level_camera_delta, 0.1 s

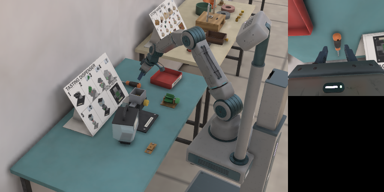R -9 1241 1989, -39 90 20, -46 0 -89, 49. Base. Camera 2092, 0 57 82, 100 0 0

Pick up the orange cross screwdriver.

R496518508500502501500 B500500500
